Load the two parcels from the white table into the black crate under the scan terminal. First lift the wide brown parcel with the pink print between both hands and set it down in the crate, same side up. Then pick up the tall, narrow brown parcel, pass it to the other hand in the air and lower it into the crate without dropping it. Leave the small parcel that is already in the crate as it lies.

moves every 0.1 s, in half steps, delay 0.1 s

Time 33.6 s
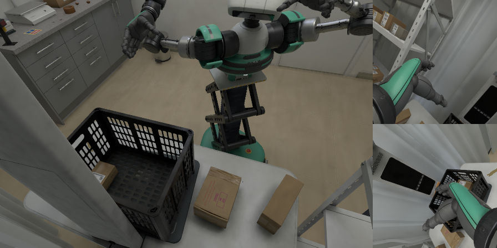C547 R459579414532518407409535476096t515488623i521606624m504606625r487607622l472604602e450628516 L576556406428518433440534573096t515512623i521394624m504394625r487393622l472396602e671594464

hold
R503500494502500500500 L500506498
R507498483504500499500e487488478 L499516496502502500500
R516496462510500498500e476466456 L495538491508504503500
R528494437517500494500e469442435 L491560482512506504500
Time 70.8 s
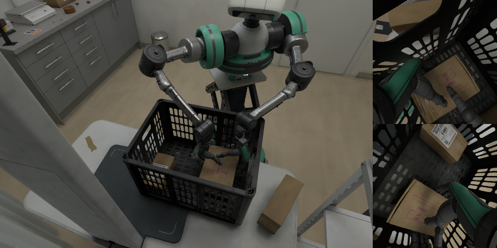C547 R514702375559579484429560536084t515505624i521603625m504604625r487602621l472596606e459609435 L536701371435576494429442540096t515512623i521394624m504404626r488395622l472396602e614638438

R472480512498496498500t500504500i500495501m500496500r500499500 L504428499m500506500
R480452509498490500500t500506500i500493501m500493500r500499500l500499500 L502402500498500502500i500499500m500499500
R491422503497482504500t500508499i500494500m500494500r500499500 L502392500m500485500
R498398498495476503500t500502500i500501499m500497500r500495500l500498501 L502386500498502502500m500482499
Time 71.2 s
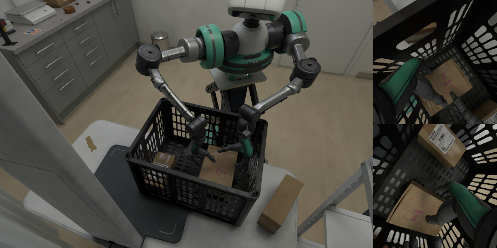C547 R509695376560578486428561532071t515511625i521596627m504599625r487602622l472596607e454610441 L536686371434575493430442541094t515512623i521394624m504412626r487394622l472396602e617630437

R500388498495474505500t499500500i500497499m500494500r500489500l500496502 L502386500m500485499
R500384500497472506500i500492499m500489500r500488500l501490502 L502388500498500502500e502432498
R502382500497472506500i500490500m500488500r500488500l501491502 L500388502498500502500e501418504
R500382500497472504500i500490500m500488500r500489500l500493501e501480506 L500388500498500502500m500499500e499420508
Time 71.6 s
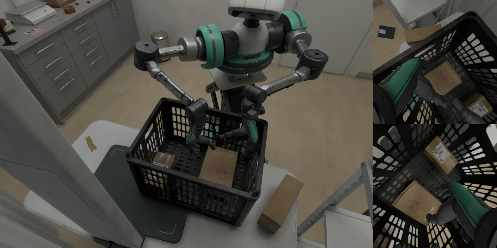C547 R509675376560580493422560518064t515513624i521592626m504593625r487592622l472591609e453608444 L536666371434574492430442542096t515512623i521396625m504395626r487394622l472396602e618621436

R502382498495472503500t501508499i500497500m500499500r500495500l499500500 L506390499498502502500e498424512
R508392503495470505500t502522496i500492499m500498499r500498500l499500500 L530412486491502495500e512438512
R515404506495466505500t500499500i500498500m500497500r500498500l500498500 L559438470484504487500
R526434514495464505500i500497500 L583474458478506483500
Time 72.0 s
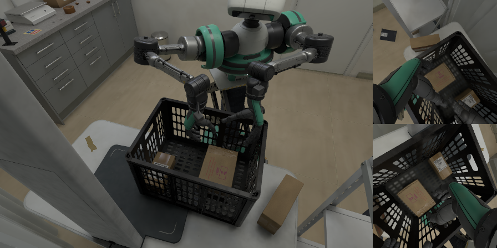C547 R509652377558582503418558500048t515520624i521583625m504585625r487583622l472585609e454602445 L539644370434574490430444544096t515512623i521396625m504394626r487394622l472396602e619606439

R535462519495462507500 L594500453477506480500
R543486525495462507500r500499500 L598514452477506478500e559506501
R544498527495462505500 L596520452477506478500
R546504529495462505500 L592536453477506478500
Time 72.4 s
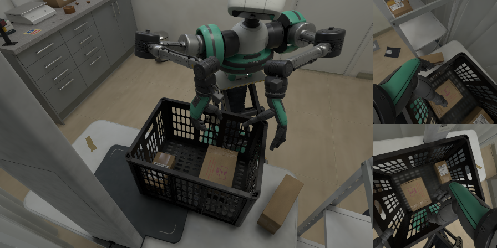C547 R517643381551585515419553473052t515514624i521580625m504580625r487581622l473583609e457597444 L560643359446581480425464556096t515512623i521396625m504394626r487394622l472396602e632604440

R548506531495462505500 L585548458477504480500
R548508531495462507500 L574568465480504483500
R548508531495462507500 L565582469484504485500
R548506529495462505500 L552594475488502488500
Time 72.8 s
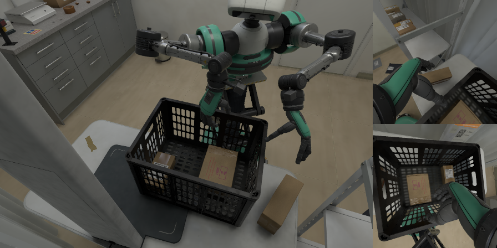C547 R526644388541588525428548450052t515513624i521580625m504580625r488581622l473583609e459593443 L577654351456584469424483563096t515512623i521396625m504394626r487394622l472396602e641608441

R548508531495462505500 L544600478489502490500
R548508531495462505500 L535604481489502490500
R548506531495462505500e518486487 L537604483491502493500
R548506531495462505500e518488485 L533592485491500493500
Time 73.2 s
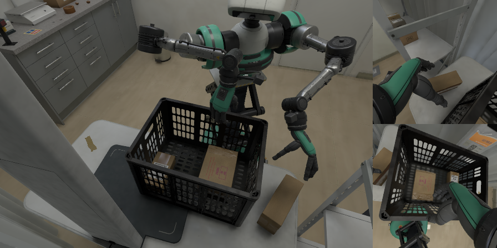C547 R536646395530590531442543431052t515513624i521580625m504580625r488581622l473583609e463590441 L586675346462585464424494565096t515512623i521396625m504394626r487394622l472396602e644617440

R550508532495462505500 L528578486493500493500
R550512534495462505500 L520556491495500495500
R546518531495464505500 L513536496496500497500
R535534523495472503500 L506516499
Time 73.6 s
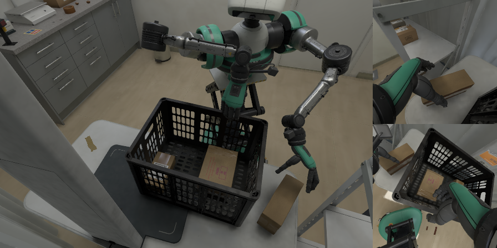C547 R545648402517592534461538416052t515513624i521580625m504580625r488581622l473583609e468586438 L591689344465585461425499566096t515512623i521396625m504394626r487394622l472396602e644623440

R524550516498482502500
R511556508498490500500 L500500500
R504550503
R500540502500500500500
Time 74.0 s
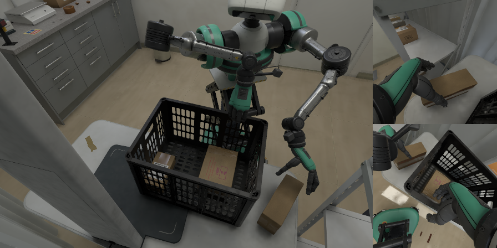C547 R549658404511593534471536411052t515513624i521580625m504580625r488581622l473583609e470586435 L592691344465585460425500566096t515512623i521396625m504394626r487394622l472396602e643624440

R500530500
R500516500
hold
hold
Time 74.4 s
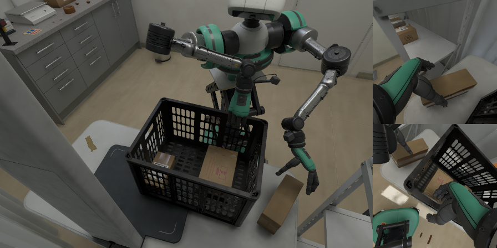C547 R549663404511593534471536411052t515513624i521580625m504580625r488581622l473583609e471587434 L592691344465585460425500566096t515512623i521396625m504394626r487394622l472396602e643624440

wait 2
R500502500
hold
R500502500
hold
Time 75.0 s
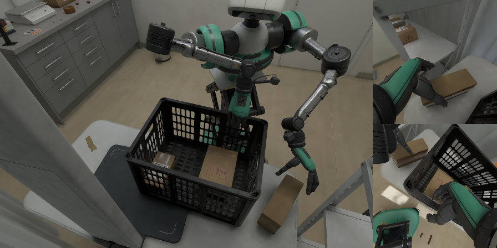C547 R549664404511593534471536411052t515513624i521580625m504580625r488581622l473583609e471587434 L592691344465585460425500566096t515512623i521396625m504394626r487394622l472396602e643624440

hold
R500500500t500502500i500498500m500498500r500498500l500498500
R500502500t500505500i500495500m500495500r500495500l500496500
Ri500495500m500495500r500495500l500496500
R500502500t500505500i500495500m500495500r500495500l500496500
R500502502t500504500i500495500m500495500r500495500l500496500
R500504502t500504500i500495500m500495500r500495500l500496500
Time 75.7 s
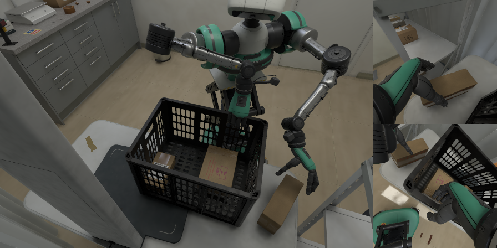C547 R549664404511593534471536411041t515518624i521574625m504574625r488575622l473578609e471587434 L592691344465585460425500566096t515512623i521396625m504394626r487394622l472396602e643624440

Rt500504500i500495500m500495500r500495500l500495500
R500502500t500504500i500495500m500495500r500495500l500495500
R500502500t500504500i500494500m500495500r500495500l500495500
R500502500t500505500i500494500m500495500r500495500l500495500
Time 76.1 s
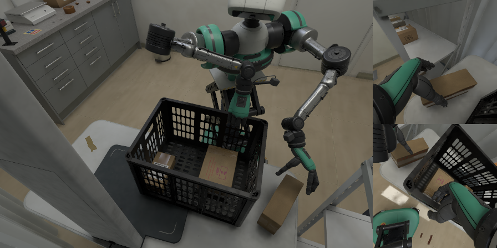C547 R549665404511593534471536411030t515523624i521568626m504568625r488569622l473572609e471587433 L592691344465585460425500566096t515512623i521396625m504394626r487394622l472396602e643624440

Rt500505500i500494500m500495500r500495500l500495500
Rt500505500i500494500m500495500r500495500l500495500
Rt500505500i500499500m500495500r500495500l500495500
Rt500505500m500495500r500495500l500495500
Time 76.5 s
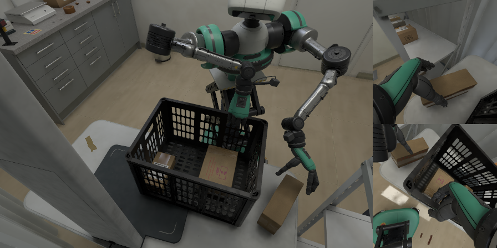C547 R549665404511593534471536411019t515528625i521562626m504562626r488563622l473566609e471587433 L592691344465585460425500566096t515512623i521396625m504394626r487394622l472396602e643624440

Rt500505500m500499500r500495500l500495500
R500500502t500505500r500495500l500495500
R494500501500504500500t501511497i500493498m500495498r500498499l500495500e492510501
R486500498500508500500t502522491i500486495m500491496r500496498l500496500
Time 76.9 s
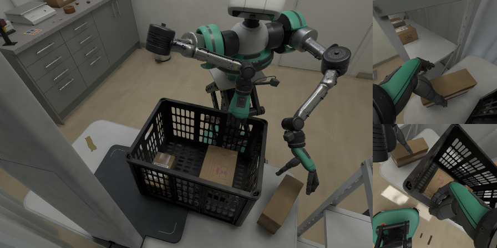C547 R549665404511593534471536411016t515531625i521563626m504562626r487559622l473561609e471587433 L592691344465585460425500566096t515512623i521396625m504394626r487394622l472396602e643624440

R474500496500510500500t504532485i499482493m500489495r501494498
R460500494500510500500i499486495r501496499
R443502491500512500500l500499500
R429504487502512500500r500495498
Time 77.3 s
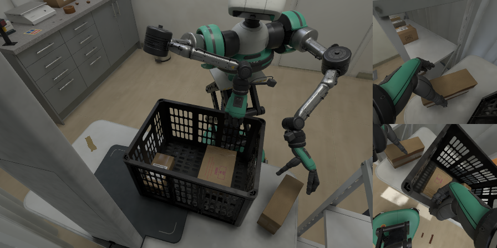C547 R544664403514594533465535413011t514532624i521557624m504559625r488559622l473557609e465592437 L592691344465585460425500566096t515512623i521396625m504394626r487394622l472396602e644624440

R421506486502510500500r500495498
R419508488i499489496m501491497l500498499
R417510488
R417510488
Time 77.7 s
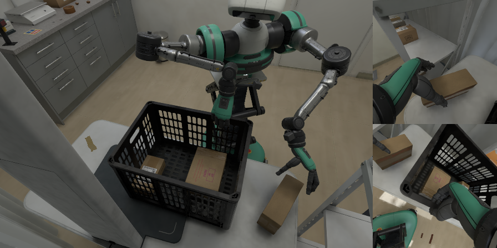C547 R529664401516594531462535414012t514531624i520557624m504559625r488559622l472556609e453603446 L592691344465585460425500566096t515512623i521396625m504394626r487394622l472396602e643624440

R417510488504504503500
R417510488
R417510488
R417510488502504500500
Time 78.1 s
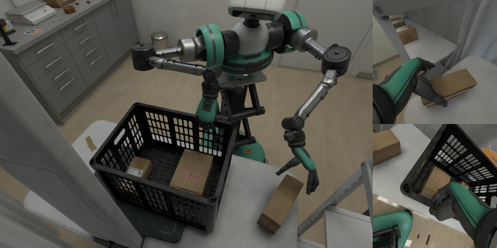C547 R514664398515594531461535415011t514531624i520557624m505559625r488559622l472556609e446622455 L592691344465585460425500566096t515512623i521396625m504394626r487394622l472396602e644624440

R417510488e492582539 L498508498
R417510488504504501500 L500518498
R417512488 L500534498
R419510488504504503500 L501546496
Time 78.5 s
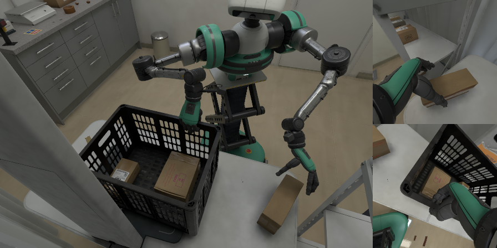C547 R500664395516594531461535415011t514531624i520557624m505559625r488559622l472556609e445634461 L592692344465585460425500566096t515512623i521396625m504394626r487394622l472396602e643625440

R421510488504506503500t506533486 L499552496
R425510489 L498550498
R435510490 L498546500
R446510494504504501500 L498540500
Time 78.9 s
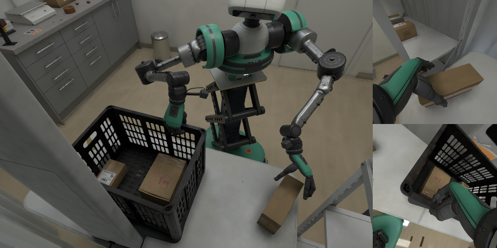C547 R485664393516594531459535416011t514532624i520557624m505559625r488559622l472556609e445642465 L593702343465585460425500566096t515512623i521396625m504394626r487394622l472396602e641630440

R462510496 L498530498
R474510496 L498522498
hold
R492510499 L498506500
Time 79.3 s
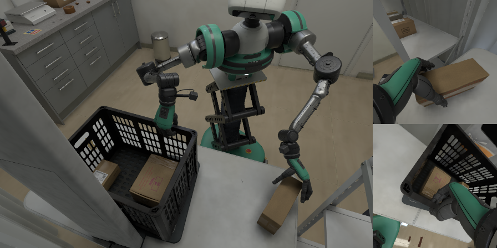C547 R478664391516594531458535416011t514532624i520557624m505559625r488559622l472556609e446645467 L593709343465585460425500566096t515512623i521396625m504394626r487394622l472395602e639634440

hold
hold
R498502498500500500500t507533486i500489496
Ll499501501
hold
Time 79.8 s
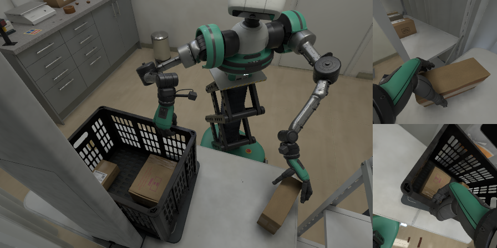C547 R477664391516594530459534415011t514532624i521557625m505559626r488559622l472556609e446645467 L593709343466585460425501566096t515512623i521396625m504394626r487394622l473395602e639634439

hold
R500500498500500500500 Ll499501501
hold
hold
Ll499501501
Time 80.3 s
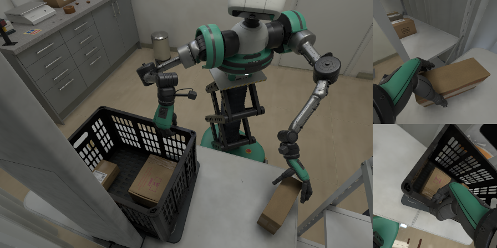C547 R477663391516594529460533415011t515532624i521558625m505559626r488559622l472556609e446646467 L593709343466585460425501566096t515512623i521396625m504394626r487394622l472395602e639634440

Rt507531487l501499500 Li500501500
Rt503516495i500495498m500496498r500497499 Lt500495502i500505501m500505500r500504499
Rt500499500i500501500m500501500r500501500l499500500
Rl499501500 Lr500504500
Rt500499500i500501500m500502500r500502500l500502500 Lt500495501m500504500r500505500
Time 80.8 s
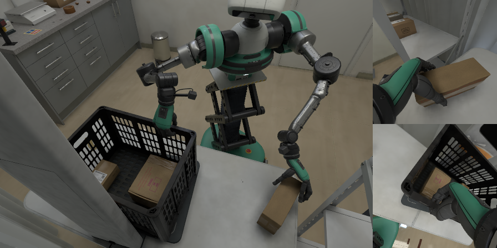C547 R477663391516594529460534415014t515531624i521559625m505560626r487560622l472556609e446645467 L593709343466585460425501566092t515508624i521404627m504398626r488398621l472395602e639634440

Rt500499500i500502500m500502500r500502500l500503500 Lt500496500i500496498m500504500r500506500
Rt500497500i500504500m500504500r500504500l500504500 Lt500501500i500494498m500504500
Rt500492500i500511500m500509500r500509500l500513500 Li500491498m500504500r500505500
Rt501487500i500515500m500513500r500512500l500517500 Lm500504500r500505500
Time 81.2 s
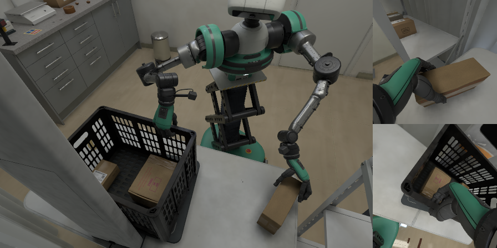C547 R477664391516594530459534415019t514528624i521562625m505564626r487563622l472560609e446645467 L593709343466585460425501566088t515506625i521404627m504403626r488403621l472395602e639634440

Rt501484500i500518501m500513500r500516500l499517501 Lm500504500r500506500
Rt500483500i500518500m500515500r500513500l499520500 Lm500505500r500505500
Rt500483500i500518500m499517500r500518500l500519498 Lm500505500r500505500
Rt500482500i500517500m499519500r500520500l501518496 Lm500505500r500505500
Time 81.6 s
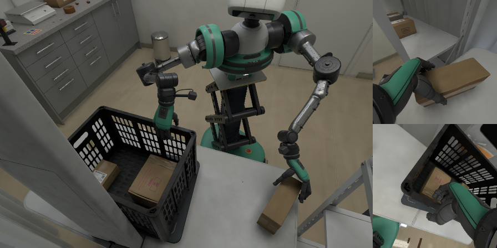C547 R477664391516594530459534415057t515510625i521583626m505581626r487580622l471584610e446645467 L593709343466585460425501566090t515508624i521398625m504408626r488410621l472395602e639634440

Rt501485500i500518500m500520500r500522500l501514494 Lm500505500r500505500
Rt500486498i500513499m500517499r500513499l500511495 Lm500505500r500505500
Rr500508499 Lm500505500r500500501
Ri500503499r500505499l499506497 Lt500498501i500499500m500500499r500496500
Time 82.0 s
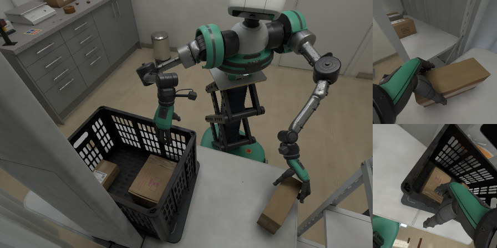C547 R477664391516594530459534415095t515492624i521603625m504602626r487602622l473598605e446645467 L593709343466585460425501566088t515508624i521398625m504413626r488414621l472395602e639634440

Rm500501500 Lt500484503i500506502m500502499l500501500
Rr500502500 Lt500470503i500513503m500506499
Lt500464502i500517503m500510499r500501500l500501501
Lt500471501m500514499r500503500l500502501
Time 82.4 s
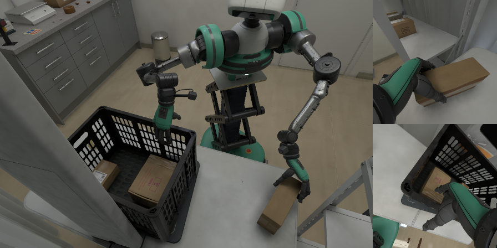C547 R477664391516594530459534415096t515488623i521602625m504606625r487607621l472604602e446645467 L592709343465585460425500566075t516498626i521405627m504411625r488410621l472396602e639634440

Lt500474500m500517498r500505500l500503502
R500500500 Li500507501r500505500l501505503
R500500500 Lt499474500r500504500l500503502
Lr500502500
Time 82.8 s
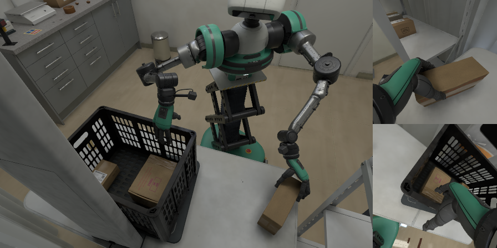C547 R477664391516594530459534415096t515488623i521602625m504606625r487607621l472604602e446645467 L592709343466585460425501566072t517497626i521409628m504412625r487411622l472396602e639634440

R500498500502502500500 L498498500502500500500t497474500r500501500
R498496502504504501500 L496492499504500499500
R498482502504504501500 L492480497509500495500t496474500m501515498l501505503
R498462502 L489468492511498492500
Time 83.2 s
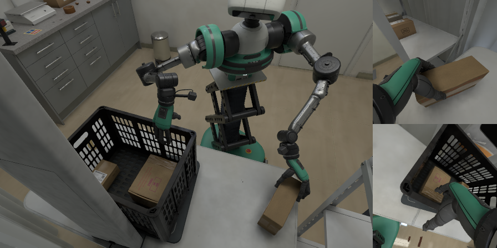C547 R477662391516593532457536417096t515488623i521602625m504606625r487607621l472604602e446644466 L592708343468587463425500566072t518497626i520408628m503412626r487411622l471397603e637633439

R504440499498498498500 L487456492514500488500t495475500
R513426496497496495500 L485452494516500486500
R530432490491492491500 L491434505514502488500t494475499l501504502e492480497
R547452481486486486500 L497416520509504493500
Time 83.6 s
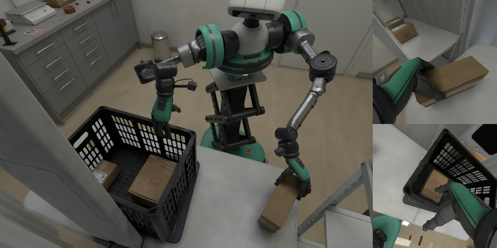C547 R480649390519594530461535415096t515488623i521602625m504606625r487607621l472604602e445637462 L589699343476593473425500566072t517497626i520408628m503412626r487411622l472397603e632629438

R560470477482482483500 L499400534503510496500
R564478475483480481500 L490396543500516498500t494475500r501502500l500501501
R564480475481480481500 L473404546500524500500
R563482473481480479500 L457410546500532500500
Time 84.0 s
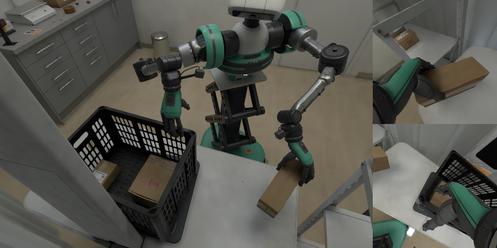C547 R491645385526594523475529408096t515488623i521602625m504606625r487607621l472604602e445635460 L588682349476594477430500572072t515498626i520409628m503412626r488411622l472397603e639621439

R561482473481482479500 L445416546500536500500r500501500l500504502
R561482471481482479500 L439418545500538500500
R563482473481482481500 L439422545500538500500
R565480473481480481500 L437420545500538500500l500505502
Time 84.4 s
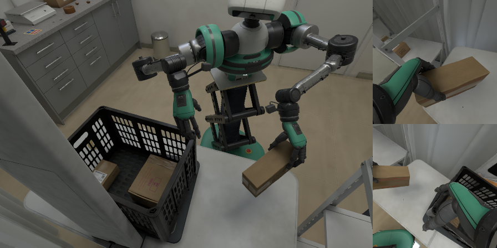C547 R506641378537592514493518402096t515488623i521602625m504606625r487607621l472604602e445631458 L575664359471594484453500588072t516498626i520410628m503413626r488412622l472398604e644610441

R563482473481480479500 L437422545500536500500
R561482473481482479500 L435422545500536502500
R552484475483484481500 L441430540500534502500i501505501r500499500l500504502
R545486481486486486500 L448436535500530500500
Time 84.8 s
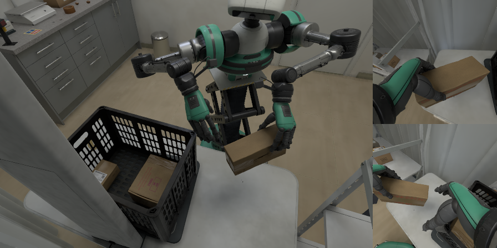C547 R517637373547588509506507400096t515488623i521603625m504606625r487607621l472604602e445627457 L563650367469595491474500597072t516499626i520410628m503413626r488412622l472400605e644605442

R533490485490490488500 L464452525500520500500
R522494491493494493500 L475468517500514502500t492473500i501507501m502513498r500501500
R511498496497498495500 L488484510
R506500499
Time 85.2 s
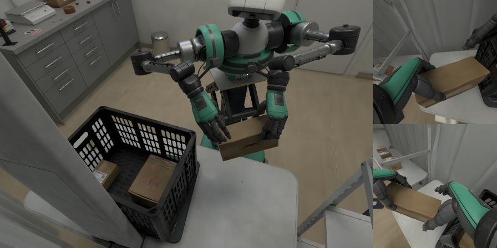C547 R523635371552585507512500401096t515488623i521603625m504606625r487607621l472604602e446623456 L556642372468595496488500599073t516499626i521409628m504414626r488412622l472400605e642602443

hold
L500496500r500499500l501502501
hold
hold
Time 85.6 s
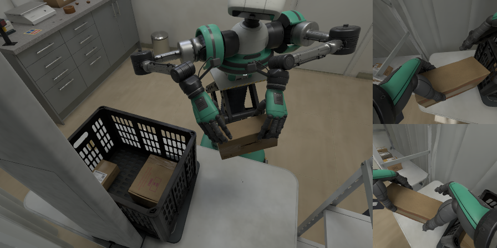C547 R524635370553585507512500401096t515488623i521603625m504606625r487607621l472604602e446622456 L555642372468595496488500599073t515499626i521409628m504413626r488412622l472399604e642602443

Lr500501500l500502501
hold
hold
hold
hold
hold
Lt495473500l499502501
hold
hold
hold
hold
hold
hold
Lt496474500m501513498
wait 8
R510500501
R520502503498498500500
